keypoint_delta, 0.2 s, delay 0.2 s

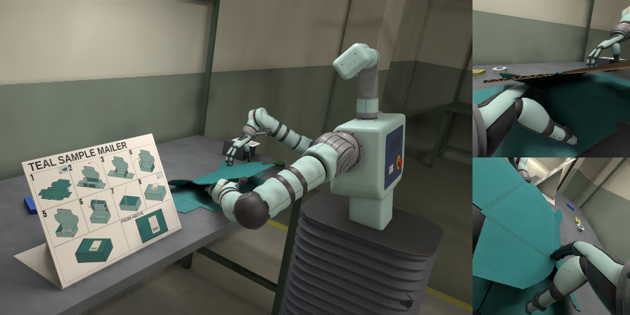R 96 598 1715, 11 99 -12, -84 3 -54, 81, tips 13 -10 103, 17 82 105, 4 89 105. L 39 650 1457, 38 66 64, 81 10 -58, 78, tips 21 4 105, 17 -84 106, 7 -89 104. Base. Camera 1441, 4 32 95, 99 -14 0

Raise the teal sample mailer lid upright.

R502515494501498509504503505t501500500i501495502m500500500 L501506502486499509514503489t492499500i500501500m497505501 B500500500
